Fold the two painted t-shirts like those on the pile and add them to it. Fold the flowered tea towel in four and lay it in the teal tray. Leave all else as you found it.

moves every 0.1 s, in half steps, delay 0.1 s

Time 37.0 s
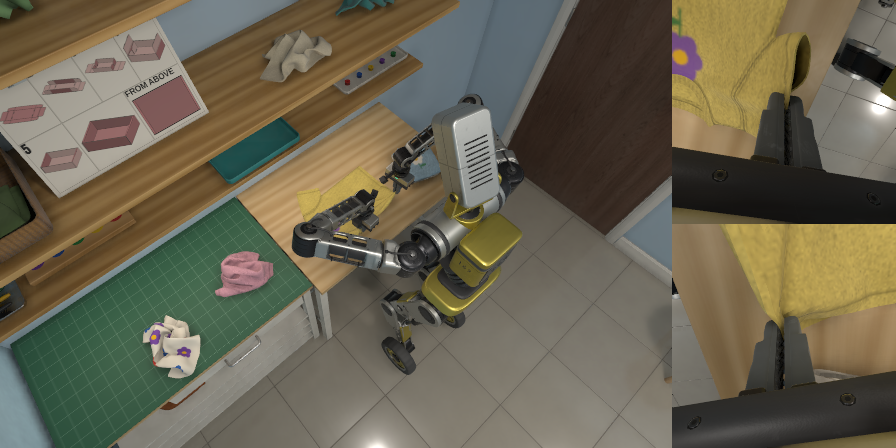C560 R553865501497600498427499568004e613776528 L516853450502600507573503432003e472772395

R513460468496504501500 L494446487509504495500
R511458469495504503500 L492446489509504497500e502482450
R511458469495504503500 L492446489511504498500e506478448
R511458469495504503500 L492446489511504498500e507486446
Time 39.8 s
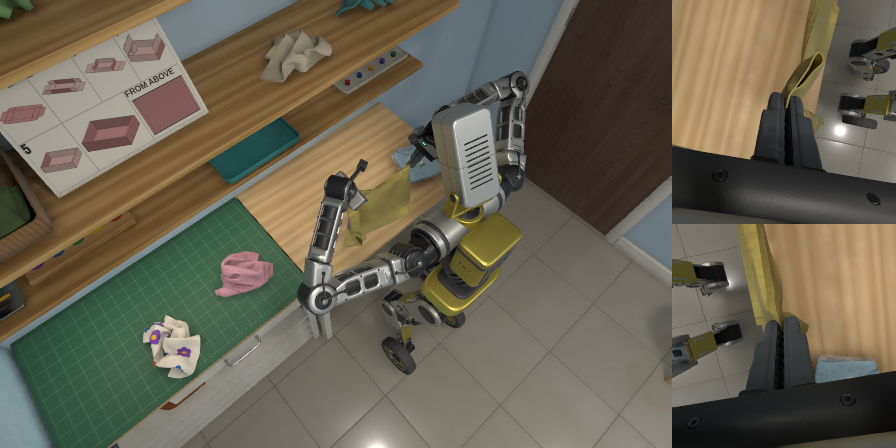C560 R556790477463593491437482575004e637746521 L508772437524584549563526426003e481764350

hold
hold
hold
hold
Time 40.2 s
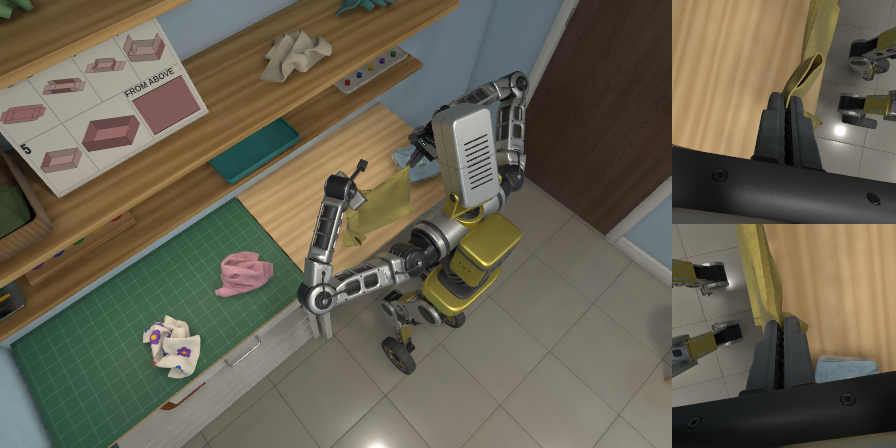C560 R556790477463593491437483575004e637746521 L508772437524584549563526426003e481764350

hold
hold
hold
hold
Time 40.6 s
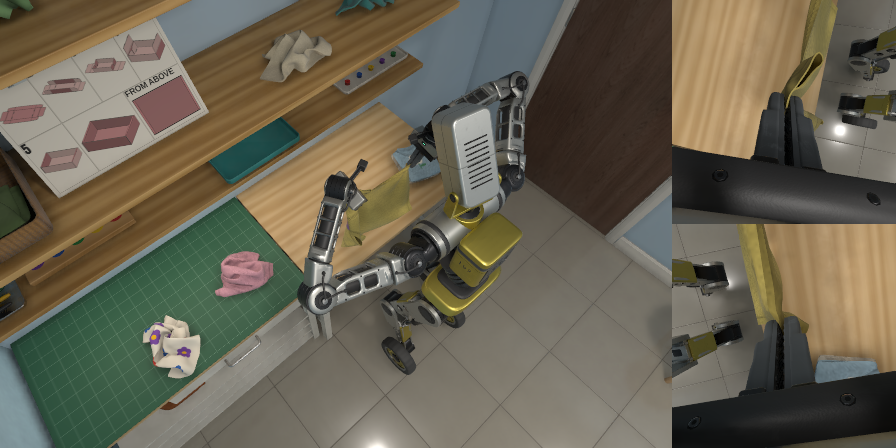C560 R556790477464593491437483575004e637746521 L508772437523584549563526426003e481764350

hold
hold
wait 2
R495516507 L493516507500500502500
R490532513500500498500 L488532514497500506500
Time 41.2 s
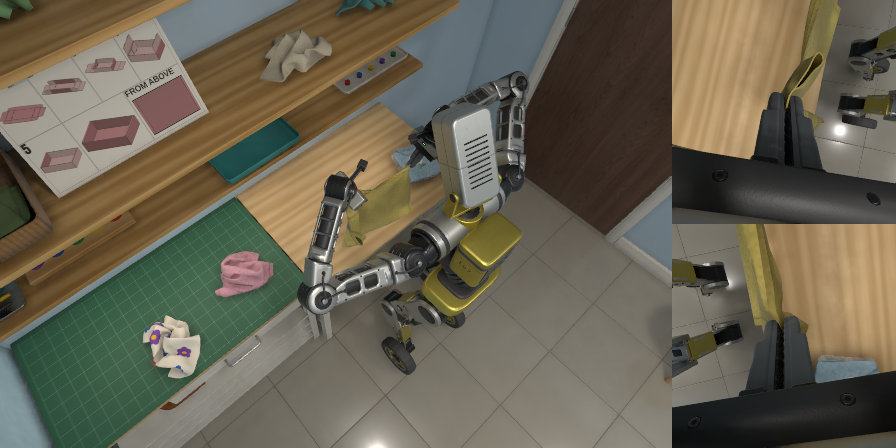C560 R556790477464593491437483575004e637746521 L508772437523584549563526426003e481764350

R487538516502500498500 L485540518495498505500
R487536516502500498500 L485538518495498505500
R488536514502502498500 L485538518497498506500
R486536514502502498500 L485538520497498508500
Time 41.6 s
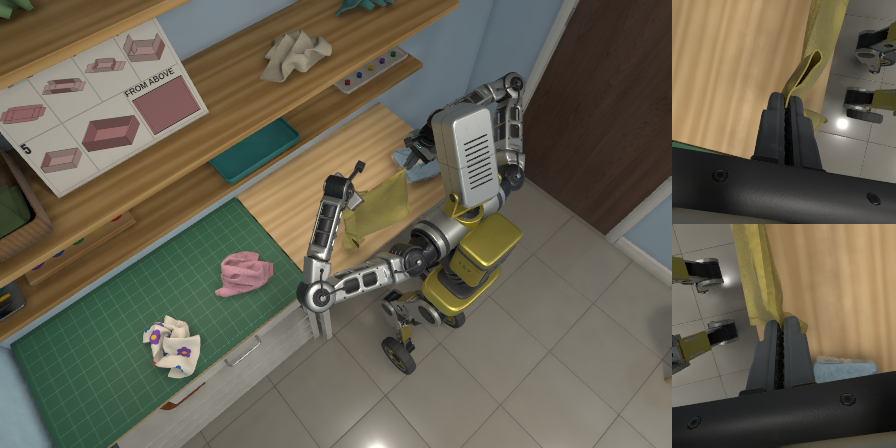C560 R554798480465593492436483575004e634749523 L505780440520586547563525426003e480765352

R482538521502500498500 L480538523497498508500
R477540529504500499500e483508503 L475538528496498510500
R475540530505502497500 L473540532496496510500
R475538530505502497500 L473540532496496510500
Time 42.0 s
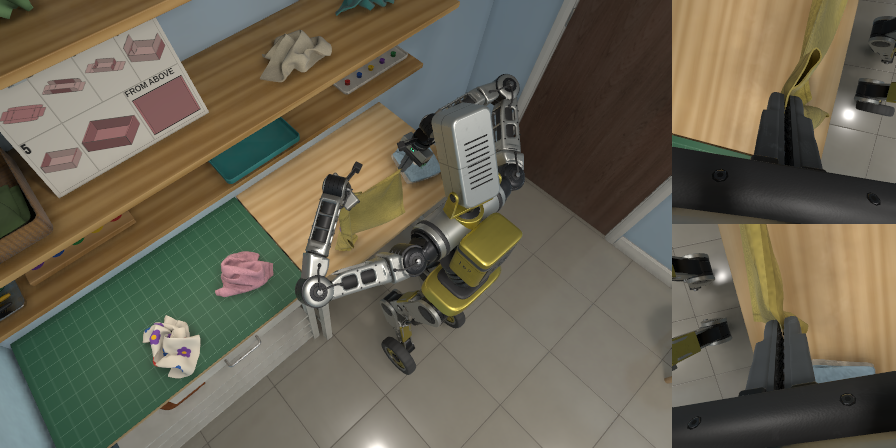C560 R550806485466594493436482575004e631752524 L501789445515588544562527426003e478765355

R475538530504502499500 L473538532498496510500
R474540532504500499500 L473538532498496512500e494490523
R474538532504500499500 L473540530498498512500
R475538530504502499500 L473540532498498510500
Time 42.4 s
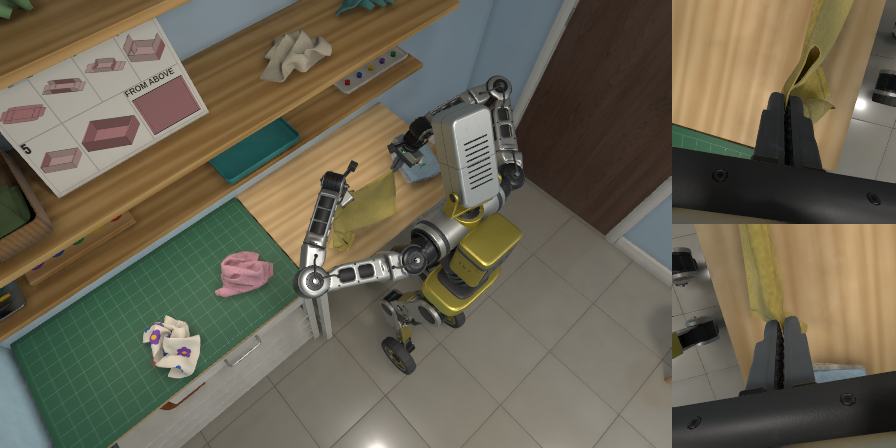C560 R544815491468595497437481575004e626755525 L495797452507590542562530427003e476764360

R473540530504502499500 L473540532496496510500
R475540530505502497500 L473538532496496510500
R475538530505500497500 L473538532498496510500
R477536529504500499500 L475536528498498510500
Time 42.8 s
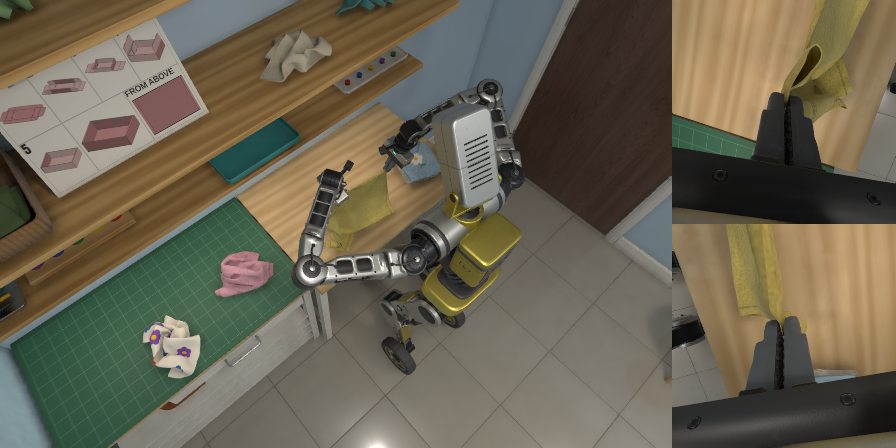C560 R538824498470595500437480575004e620759526 L489806460499592540561532428003e474763367

R485522518 L485522518
hold
hold
hold
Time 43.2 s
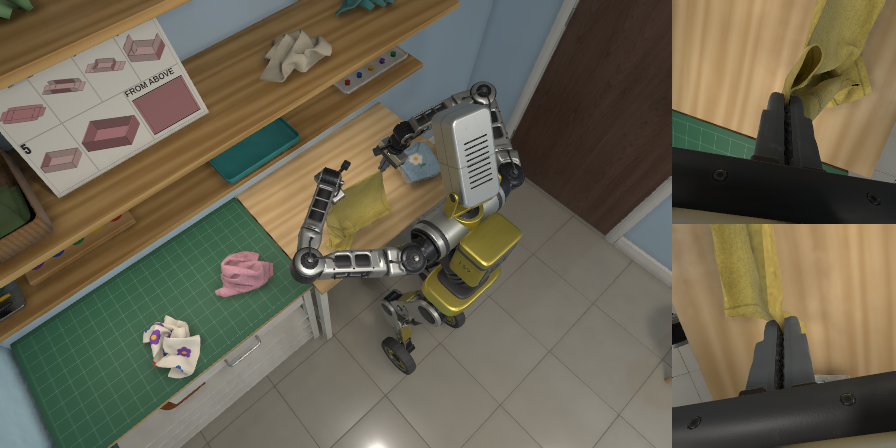C560 R535829502471596502437480575004e617762526 L486811464495592539560534428003e474764371

R500500500
L500500500
hold
hold
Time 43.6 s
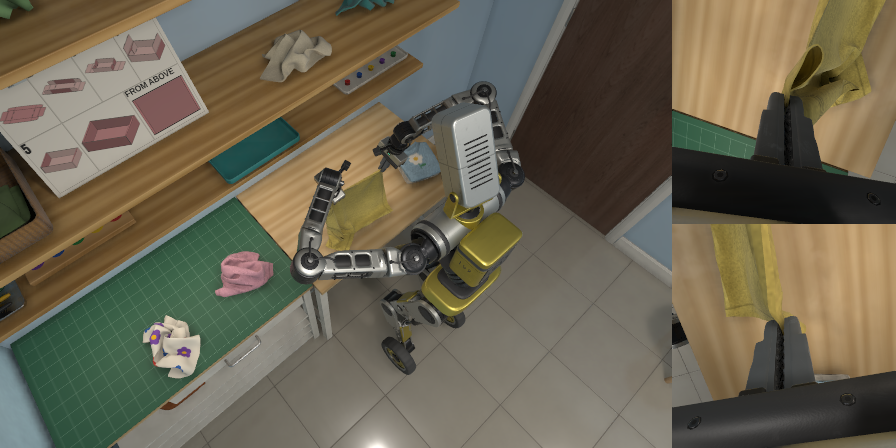C560 R535829502471596502437479575004e617762526 L486811464495592539561534428003e474764371

hold
hold
hold
hold
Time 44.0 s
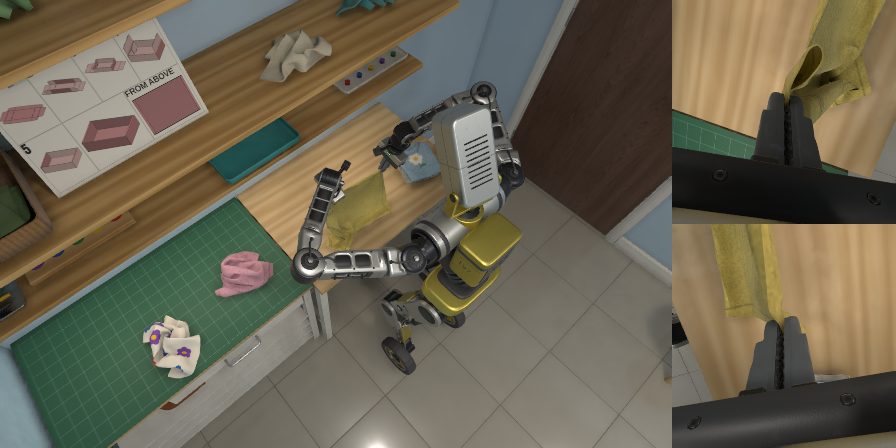C560 R535829502471596502437480575004e617762526 L486811463495592539561534428003e474764371

hold
hold
hold
hold
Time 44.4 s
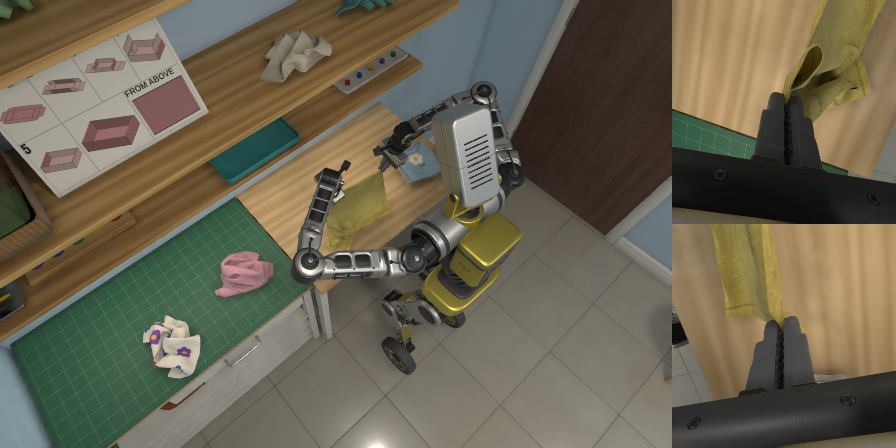C560 R535829502471596502437480575004e617762526 L486811463495592539561534428003e474764371

hold
hold
hold
hold
R490516515504502501500 L488516514497496508500
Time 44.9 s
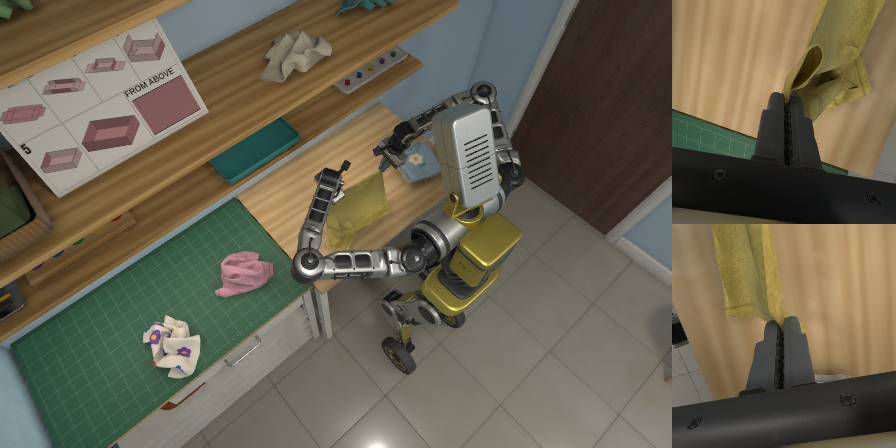C560 R535829502471596502437480575004e617762526 L486811463495592539561534428003e474764371

R479532527506502501500 L475534530494494513500
R474542532504500501500 L470542538493494515500e498490550
R474540532506500503500e480516499 L470540536495494515500
R475538530506500503500 L470538534495494515500
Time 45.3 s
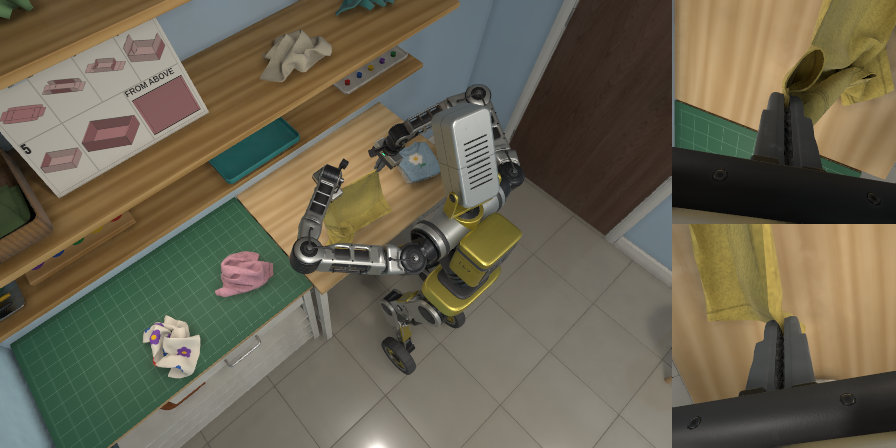C560 R531836507471595505437477574004e614765527 L481818470485593535560536429003e473762379

R474536532506500501500 L470540534493494515500
R476540533506502501500 L470540536493494515500
R477538531506502503500 L472538536496494513500
R477536527 L474538532498496512500
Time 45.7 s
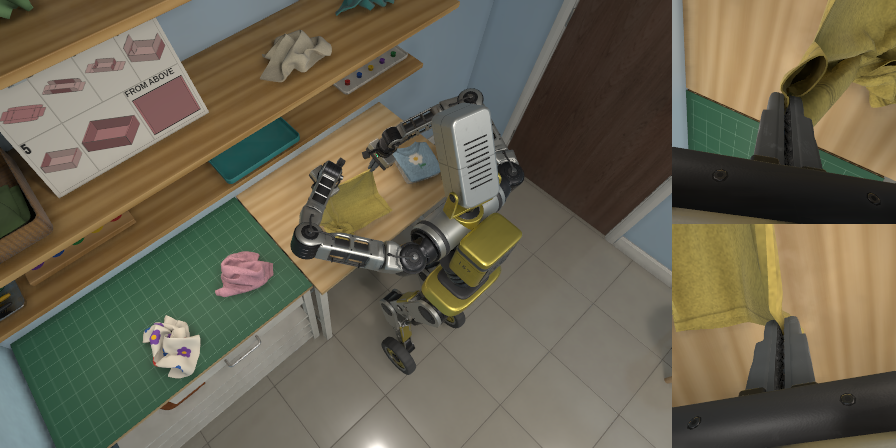C560 R526843513470595508438474574004e609769526 L475826476475592530559539430003e473763390

R478532525506500501500 L475536528500496510500
R482532523506502499500 L475536526500496510500
R482532521506502499500 L477536527500496510500
R480532523506502501500 L477536527501496508500
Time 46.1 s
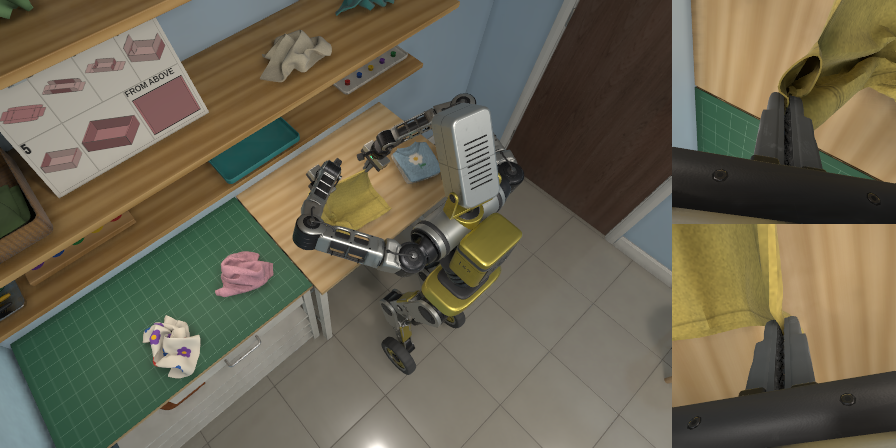C560 R521850519470595512438471573004e605773525 L469834483467590528558543431003e474766399

R480532523506500501500 L477536527501498508500
R482532523506500501500 L477536529501498508500
R482532521504502501500 L477536529500496510500
R480532523504502501500 L475536526500496510500
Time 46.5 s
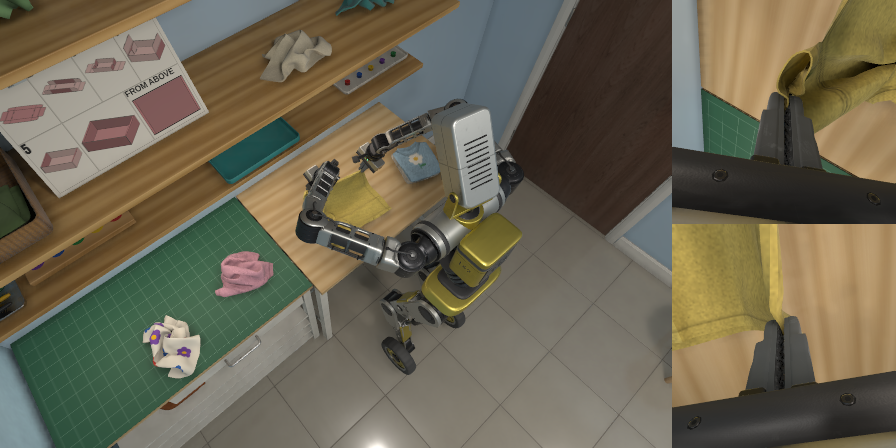C560 R517859525470594516439468572004e600778524 L464843490460588527557547433003e475770407

R480532521506502501500 L475536526501498508500
R483532519506500501500 L477536527505500507500e509522530
R485530518506500503500 L479538527507500505500e508522524
R487528518506500503500 L477538527509500506500e507524517
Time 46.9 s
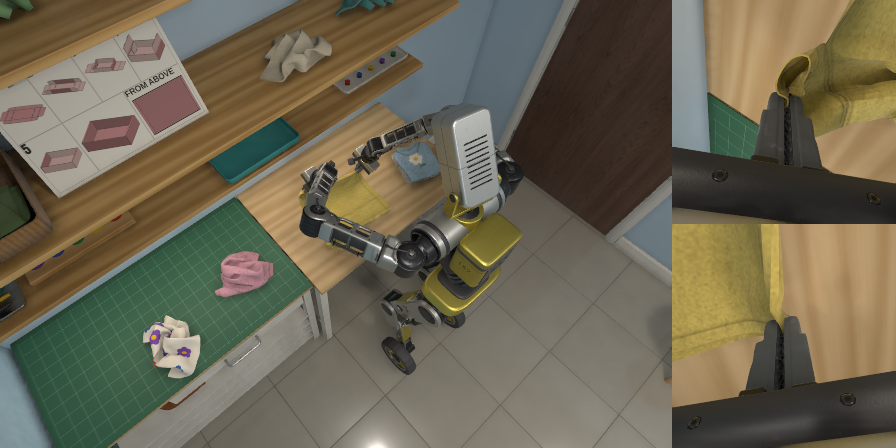C560 R513865529470593520439465572004e595783522 L459850495455585527556551434003e477775414

R485528518506500503500 L477540527509502506500
R485530518506502503500 L478540525509502506500
R485530518506502503500 L478540525509502506500
R485530518506500503500 L478540525509502506500
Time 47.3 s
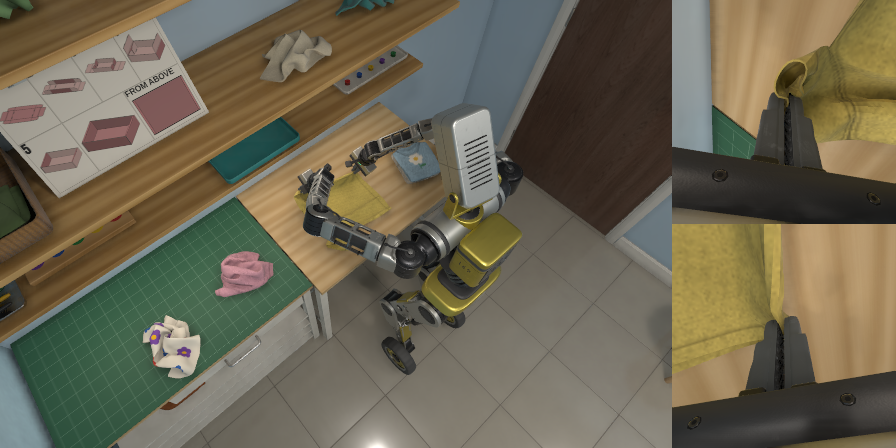C560 R509872533468592524441461571004e592788520 L454860501451581533553558438003e479781418

R487526516506500503500 L480536525508502503500
R492516511504500503500 L488522514506500503500
hold
hold
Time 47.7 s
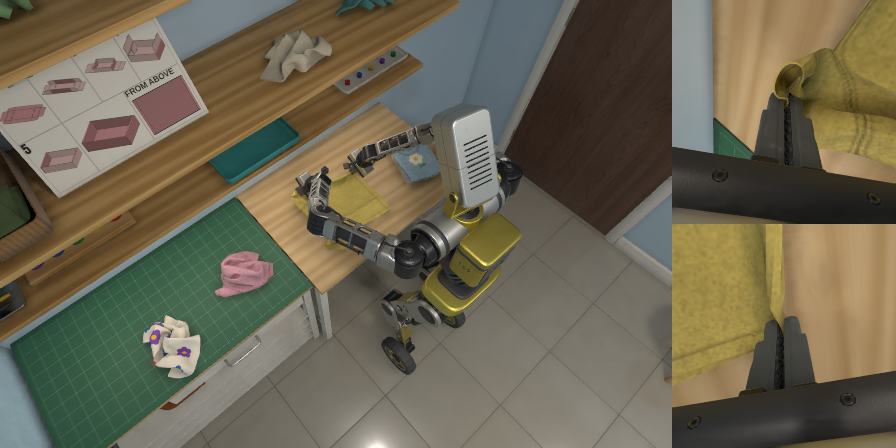C560 R507877536466590526441458569004e589793517 L450866505450578538551562440003e481788422

L500498500
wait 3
L500500502
hold
hold
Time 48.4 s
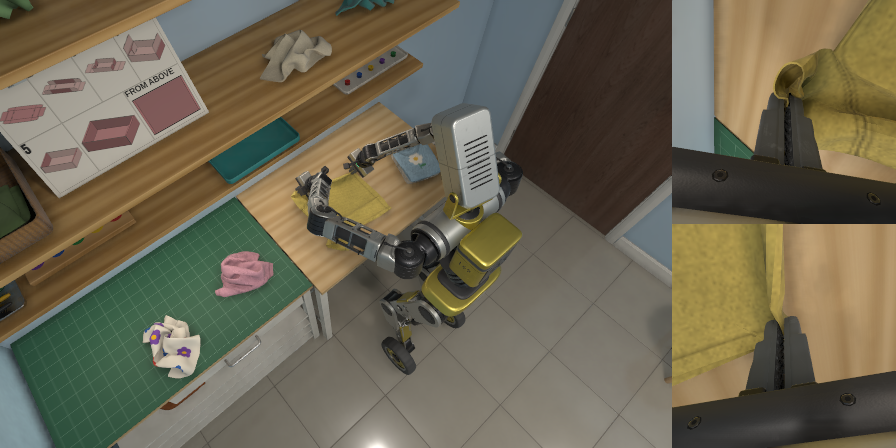C560 R507877536466590526441458569004e589793517 L450866506450578538551562440003e481788422

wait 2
R495504503 L491510507502502500500
R490510509502500502500 L483522516504502501500
R488512510 L481528519506502501500
R488510512504500503500 L481528519506502501500
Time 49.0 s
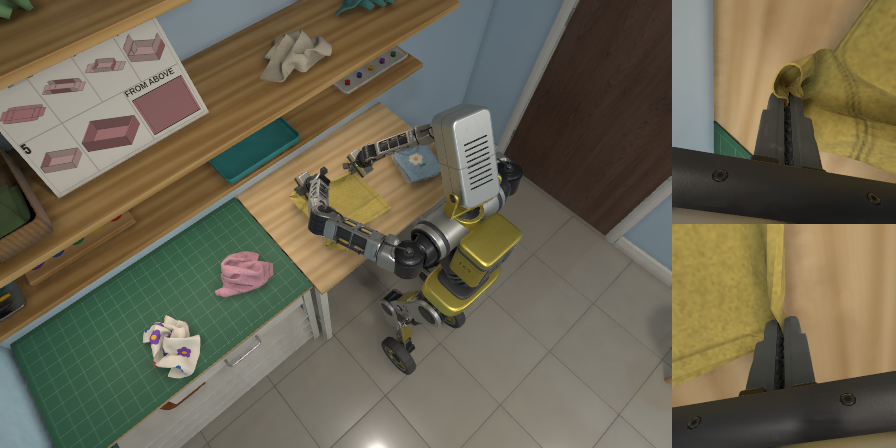C560 R506878537466590527442457569004e589794517 L449869507450577539550562440003e482790423

R488508510 L481526517506502501500
R488510510 L481526517506502501500
R488510510502500502500 L483526517506502501500
R489510508 L483526516506502503500
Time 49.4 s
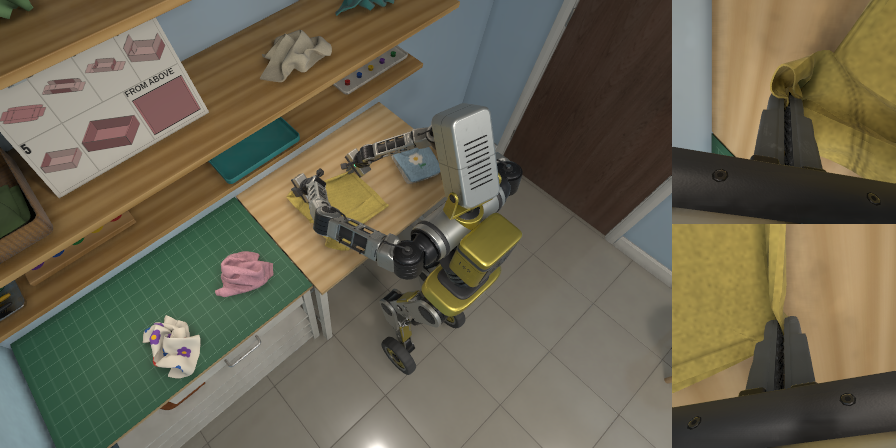C560 R504880539465589528442456568004e586797514 L445874511450576542549565442003e486797427

R493506507 L488516510
hold
hold
hold
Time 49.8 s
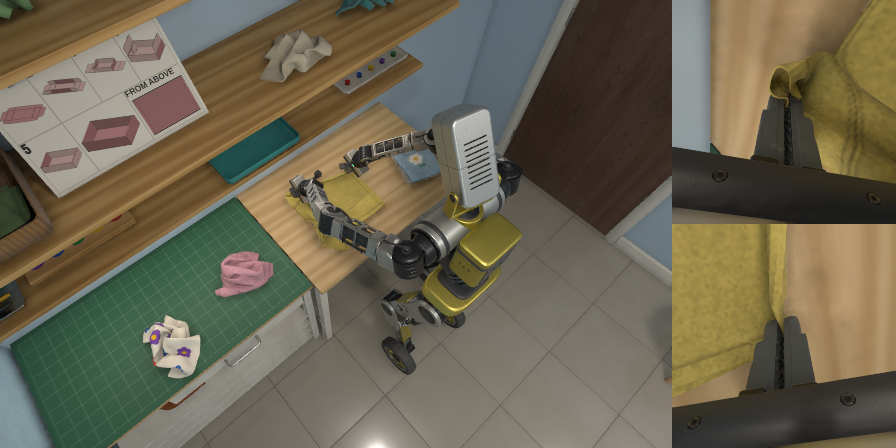C560 R502881540464589528442455568004e585799513 L442878513450574545548567443003e489801429

R500500500
hold
hold
L500502500
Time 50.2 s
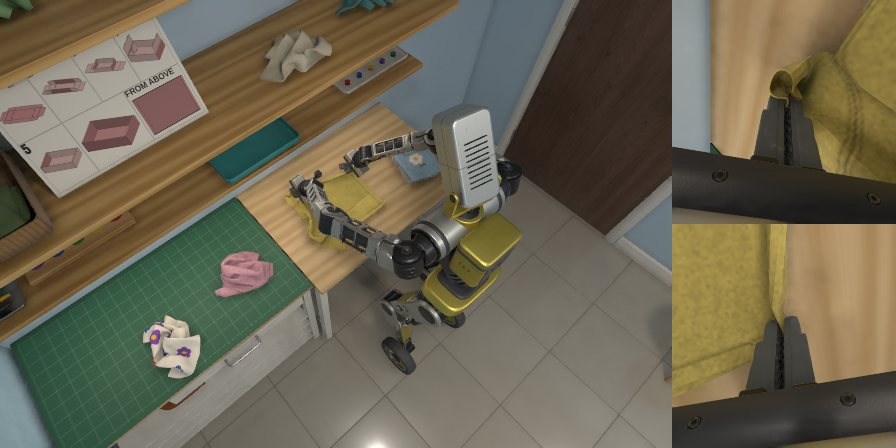C560 R502881540464589529442455568004e585799513 L442878513450574545548567443003e489801429

hold
hold
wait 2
L500498500500500500514
L498496500500500500530
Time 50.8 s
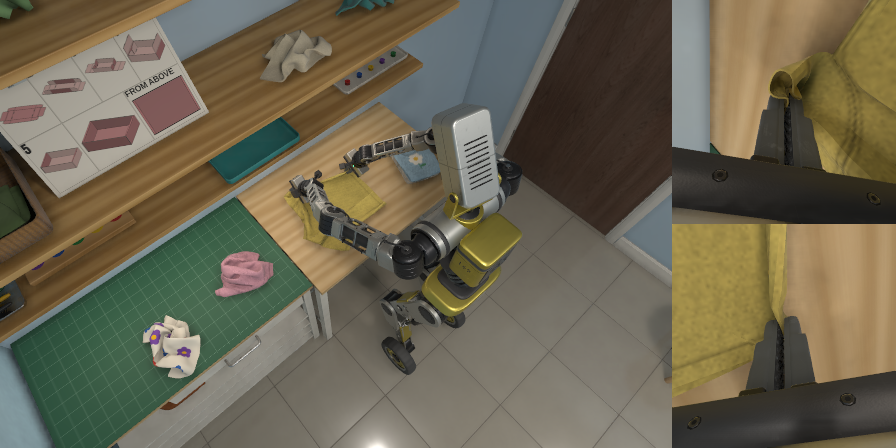C560 R502881540464589529442455568004e585799513 L442878513450574545548567443003e489802429

L498494500
L502492498500500498503
L510474491499502496500
L515454484497502493503
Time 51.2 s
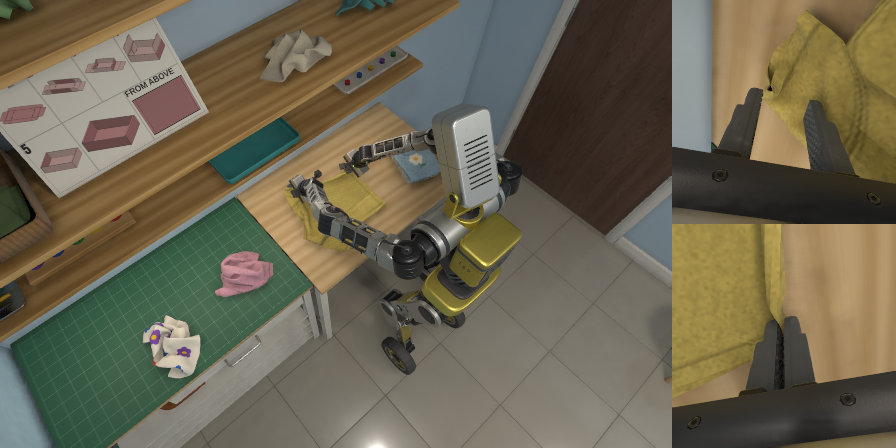C560 R502881540464589529442455568004e585799513 L442877513450574545548567443036e488801429

L516444478495502491500
L520444475493504491500
L528450466489512492500
L537458457483518495504
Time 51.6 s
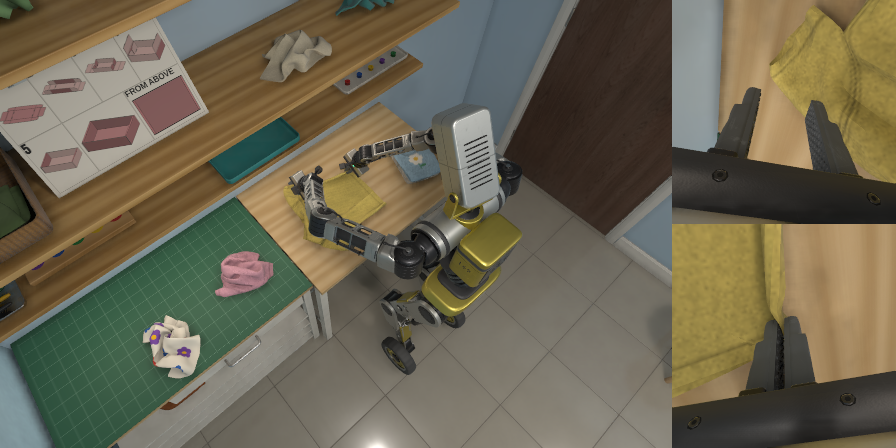C560 R502881540464589528442455568004e585799513 L446866509455578544551562440039e481790421

L541462450481522495500e476448460
L541462450481522495500
L539462448481522495500
L541464448481522495505
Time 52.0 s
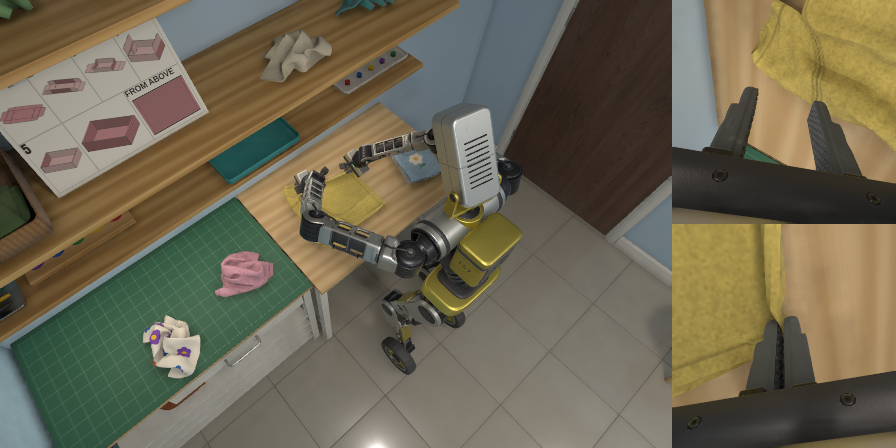C560 R502881540464589529442455568004e585799512 L454857499464585539543552426043e476779412

L541462450481522495500
L541462450481522495500
L541462450481522495500
L541464450481522495503
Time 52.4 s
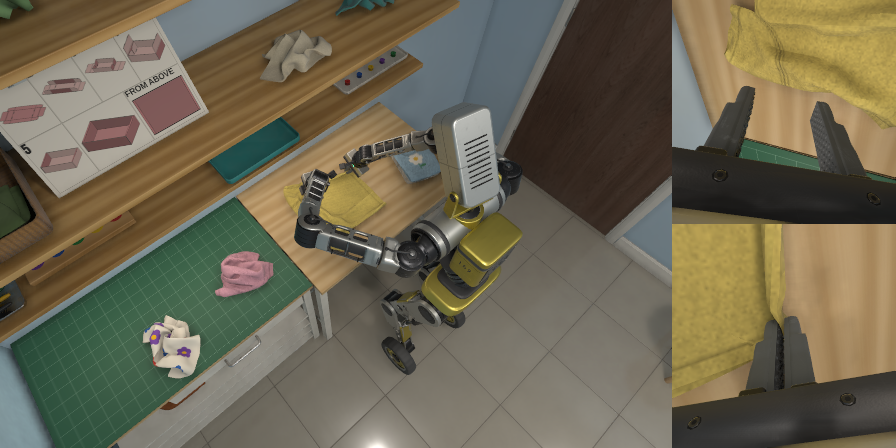C560 R502881540464589528442455568004e585799512 L462849488473591532531540414048e473772403

L539476450481522493500
L539490450481524491500e500482478
L538496452481524491500
L540496452481522491500
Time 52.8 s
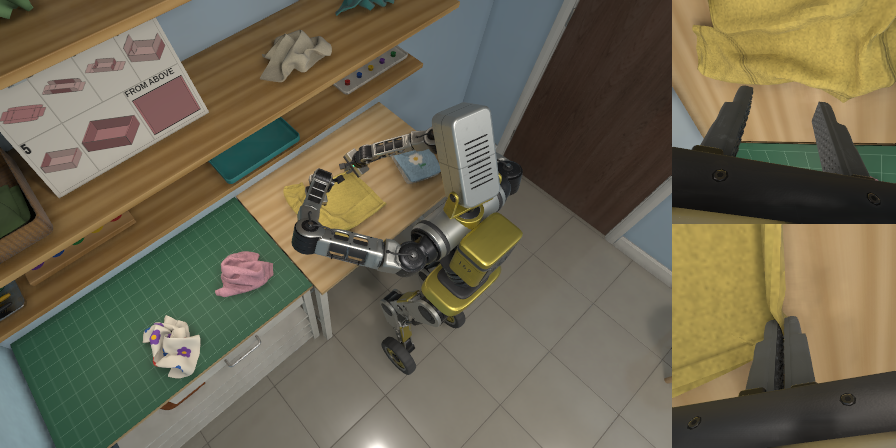C560 R502881540464589528442455568004e585799512 L470843478481595524519528406051e473767396

L540496452483522491500
L538496452483524491503
L538496452483524491500
L538496452483522491500
